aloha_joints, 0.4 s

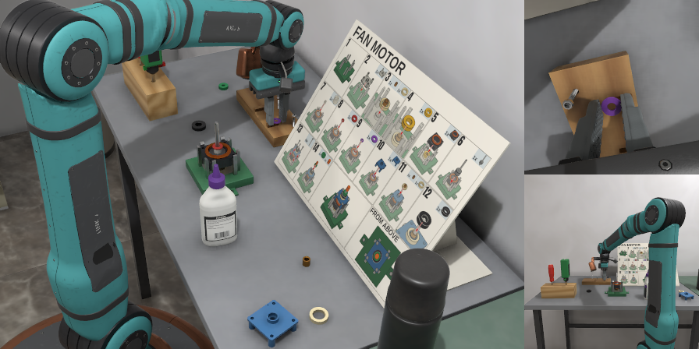R joints -12 -3 115 0 68 -62, 587 114 46, 0 0 -100, -96 27 0, 20. Camera -248 -828 889, 50 60 -62, 77 -64 0
[-0.214, -0.056, 2.014, 0.000, 1.184, -1.079, 0.18]

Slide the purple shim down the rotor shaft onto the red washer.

[-0.216, -0.112, 2.002, 0.000, 1.252, -1.077, 0.17]
